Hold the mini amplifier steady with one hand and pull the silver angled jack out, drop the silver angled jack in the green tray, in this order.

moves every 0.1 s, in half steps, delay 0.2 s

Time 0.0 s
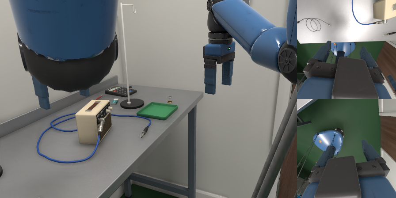C519 R546555432500600500565500576094e565520358 L447546391500600500565500576094e477506319

hold
B502496497
B508486491
B516473484
B522462477
B526454472
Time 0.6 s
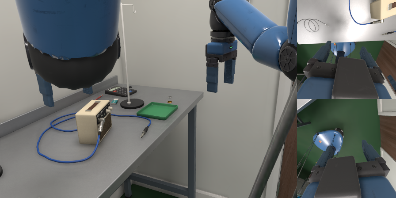C519 R551554437500600501567499574094e568520364 L450545398500600501567499574094e478506328

B528452470
B526454471
B522461475
B516472482
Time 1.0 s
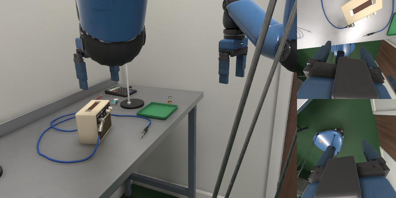C519 R570556465500600499574501567094e578520385 L467546437500600499574501567094e486506357

B508486490
hold
hold
hold
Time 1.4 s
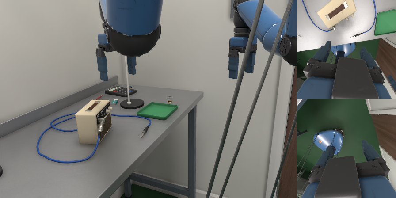C519 R576556470500600500576501565094e583520393 L472546444500600499576501566094e490506368

hold
hold
hold
hold
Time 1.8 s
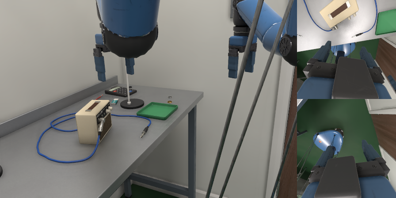C519 R575555468500600500576500565094e582520392 L471546443500600500575500566094e489506368

hold
hold
R499498497
R490502498500500504500 L497500501500502500500
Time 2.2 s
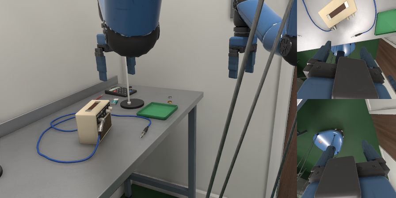C519 R575555469500600500576500565094e582520393 L471546443500600500575500566094e489506368

R474508495498500510500 L497502503500504500500
R449514487499500517500 L492504503500510500500
R422518477498500528500 L486506502500516500500
R404520469496500533500 L479508502500520500500
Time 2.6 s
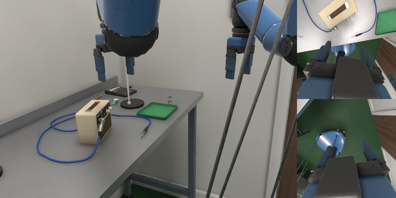C519 R569557467493600499575506565094e583520391 L470546443500600500578500562094e489506368

R398520468495500535500 L477510502500524500500
R395520469496502538500 L476510504500524500500
R396520472496502538500 L476510504500524500500
R399520471496500538500 L478510505500526500500
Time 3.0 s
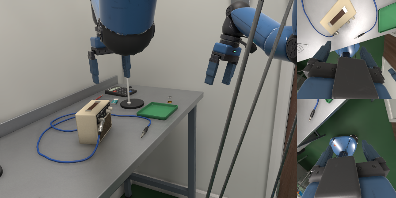C519 R547562460467594496571527564094e584520386 L465549444500600500588500548094e487505369

R399520471497500540500 L478512505500526500500
R397518470497500540500 L476512504502524501500
R398518468496500538500 L474510503502524501500
R398518468496502538486 L474510503500524500500
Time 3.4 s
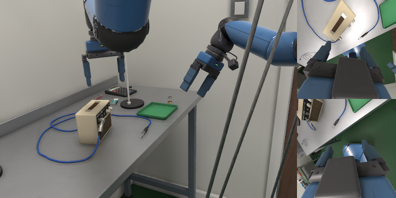C519 R525566454442581493560549563094e585520382 L460551445500600500595500530094e485504370

R399516471496502538500 L476510504500524500500
R401516472498500539473 L478514505500526500500
R403516472498500539500 L478518505500526500500
R403516472496502538468 L476522504500524500500
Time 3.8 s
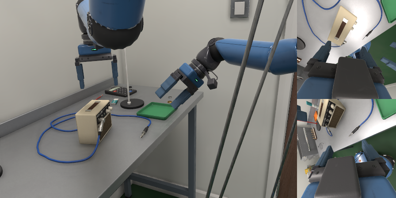C519 R502570447422562491545565561086e587520384 L454554446500600500599500511094e482502371

R403516472496502538500 L474528503502524501500
R403514471496500538483 L477532502502524501500
R405514471497500536500 L479532502500522500500
R420512478497502530500 L483528503500516500500
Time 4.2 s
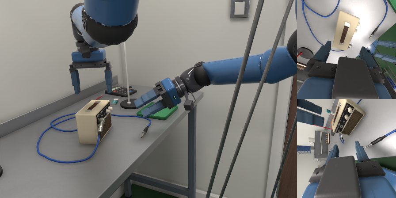C519 R478574439407534489522579558040e582520391 L448561447500600500599500490094e479500373

R443510485499502522500 L489520504500510500500
R467506491500500513500 L496512500500506500500
R488500497499500506500
R499498497
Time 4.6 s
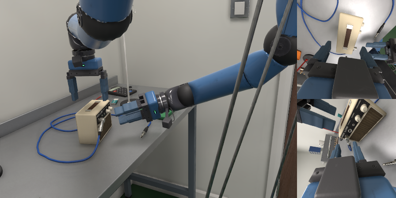C519 R467577436403521489511582557040e574520398 L446565447501600500598499483094e478498374

hold
hold
hold
R491502500 L500512504
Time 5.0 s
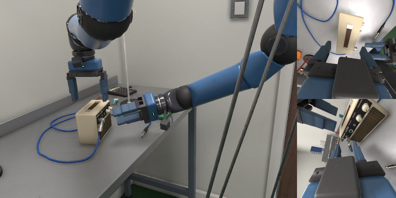C519 R467576436403520489510582556040e574520399 L446565447501600500598499482094e478499374

R482506501502500501500 L502524505499500502500
R475508502 L502534505
R471508500503500499500 L503538503502500501490
R474506499 L502536501
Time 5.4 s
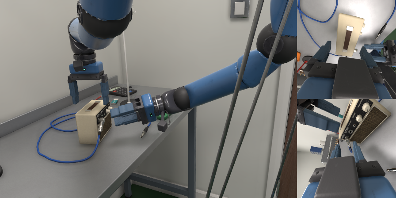C519 R463578436402519489510582557040e570519401 L447570448500600500598500482094e477497376

R477504498 L500528500500500500460
R479504497 L498512499500500500460
R483504499 L500502500500500500460
R486502498 L501500498500500500460
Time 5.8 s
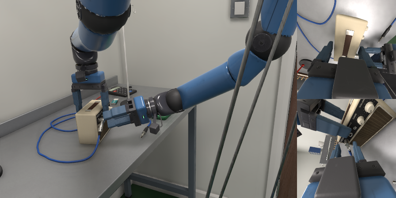C519 R458579436403520490511581558040e565518404 L446576448500600500598500482070e477495378

R487502499 L501500498500500500490
R492500498 L501500498500500500490
R498500499 L501500498500500500490
hold
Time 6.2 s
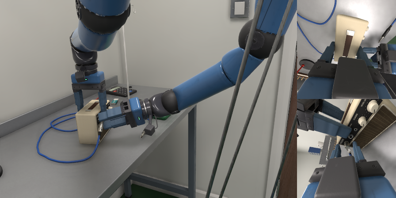C519 R455580436403520490511581558040e563517405 L446576448500600500598500482070e477496377

R500498500500500500460
R500498500
hold
hold
hold
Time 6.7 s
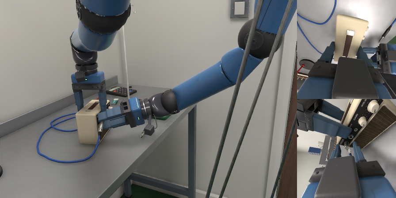C519 R455579436403520490511581558028e562517405 L446576448500600500598500482070e477496377

hold
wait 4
R500496500
hold
hold
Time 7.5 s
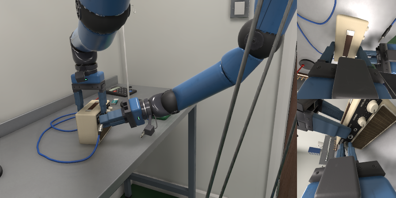C519 R455580436403520490511581558014e563517405 L446576448500600500598500482070e477495377

R505496498497500503500 L500500500
R510494498492500503500 L499500502
R514494498492500503500 L497500501
R515496496491500505500 L493502501
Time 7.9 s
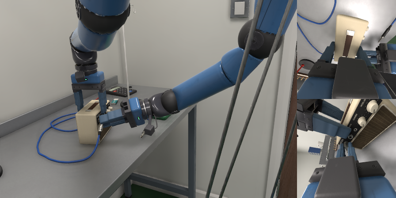C519 R456580436403520489511582556014e563517405 L447576448501600499599499483070e476495378

R517498497489502504500
R518498495490500502500
R520498494492500503500
R520498494491500505500 L490502502
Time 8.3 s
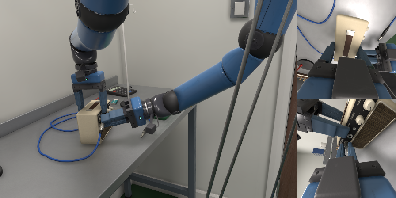C519 R457579436402518489510586550014e563517405 L447576448502600499599498484070e476495378

R522498495489498504500
R520498494489498504500
R520500494489500504500
R521500492490500502500 L490502502
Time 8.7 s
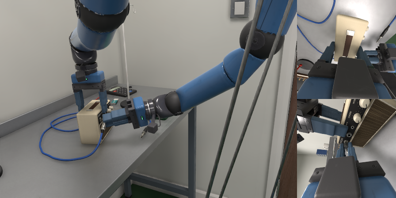C519 R458579435402516487508589544014e564517405 L447576448502600499599497485070e476495378

R523500493490498502500 L493502501
R520500496492498503500
R514500498490500502500 L497502503
R512498497490500502500
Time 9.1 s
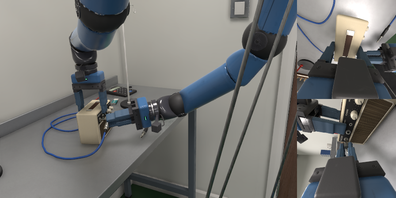C519 R462579434402513486507592538014e565518405 L447576448501600500598499483070e477495378

R515498496493500501500
R518500495496500500500
R520502496495500502500
R519500498
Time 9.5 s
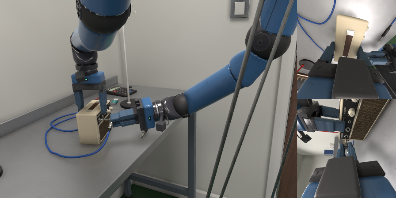C519 R465578434402511485506594533014e568518403 L447576448500600500598500482070e477496377

R512500499497500501500
hold
hold
hold
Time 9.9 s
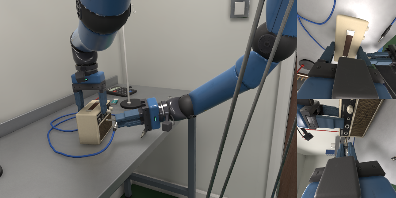C519 R468579433402510485505595530014e570519402 L447576448500600500598500482070e477496377

hold
hold
R501502503
hold
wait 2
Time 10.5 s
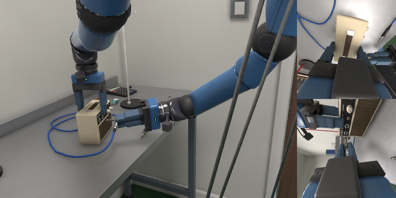C519 R468579433402510485505595530014e569519403 L447576448500600500598500482070e477496377

R503490508
R509478519501502498500
R517464534502502496500
R525452547502504496500
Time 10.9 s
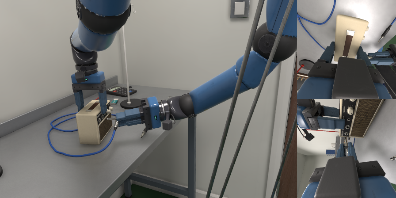C519 R469576435402511486506595530014e571519401 L447576448500600500598500482070e477496377

R529452556501508494500
R533458562501510489500
R536466570498512486500
R540476576495516482500
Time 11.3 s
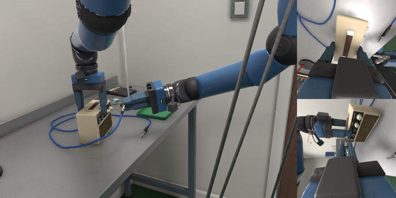C519 R476566447402517491513594531014e578520397 L447576448500600500598500482070e477496377

R543488584493520481500
R546500587491524481500
R546506590490524480500
R548508591488524479500
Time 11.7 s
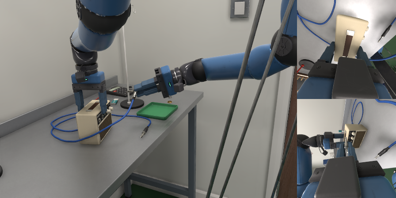C519 R487564467406533505533592521014e579520397 L447576448500600500598500482070e477496377

R549510589488526479500
R548514586488526479500
R544526580483526479500
R541540572479524479500
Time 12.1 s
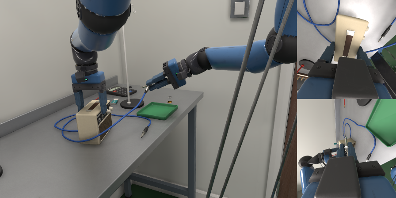C519 R496566485413546517548588507014e577519403 L447576448500600500598500482070e477496377

R536554556477520478500
R527562541474516479500
R520568529473512481500
R514566517474508484500
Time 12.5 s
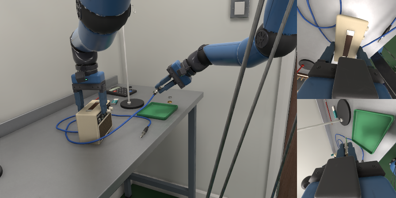C519 R504577498424562520560578484014e574517414 L447576448500600500598500482070e477496377

R509556509478506485500
R505542503482504487500
R502520501
hold
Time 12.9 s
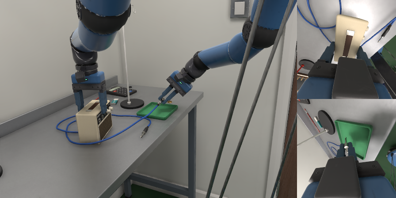C519 R506589500433573512567567468014e570513425 L447576448500600500598500482070e477496377

R500500500
hold
R500500500500500500524 L499500502499500502524
hold
hold
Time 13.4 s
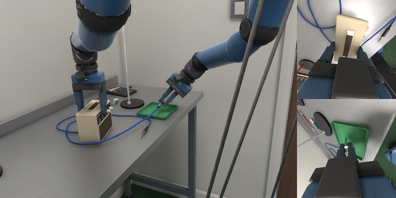C519 R506590500433574511568566468014e570512426 L447576448500600500598500482070e477496377

hold
R500500500
hold
R503498499 L500498500
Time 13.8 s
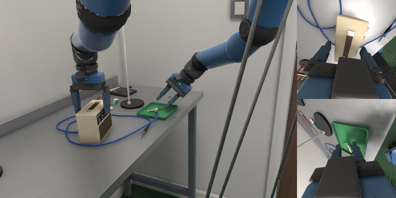C519 R506590500433574511568566468038e570512426 L447576448500600500598500482094e477496378

R510488498 L498488499
R517476497 L498474499
R524458496 L501458498
R529442494 L503442499
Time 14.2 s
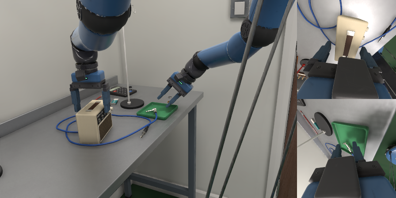C519 R508588500433574512568566468038e571514423 L446573448499600500598501482094e477496377

R528430493 L501436498
R522426495 L500438500
R514440498 L500454500
R509460500 L500470500
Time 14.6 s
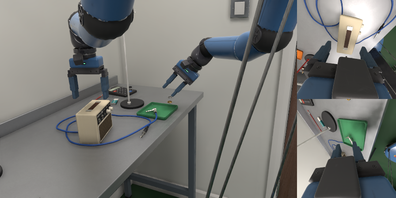C519 R514573499433574512568566468038e575516416 L447560448499600500598501482094e478498375

R504482500 L500486500
hold
L500500500
R500498500
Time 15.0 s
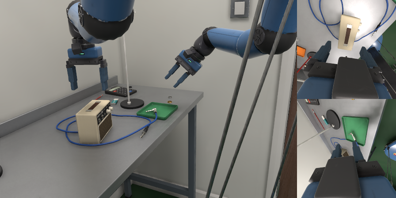C519 R515568499433574511568566468038e576517415 L447556448499600500598501482094e478498375

hold
hold
hold
R500498500
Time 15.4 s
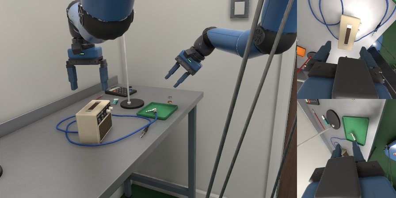C519 R515568499433574511568566468038e576517415 L447556448499600500598501482094e478498375

hold
hold
hold
hold
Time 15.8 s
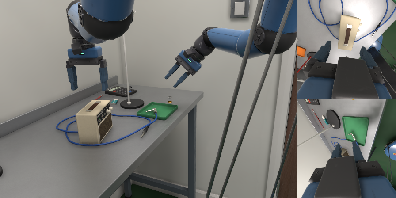C519 R515567499433574511568566468038e576517415 L447556448499600500598501482094e478498375

done
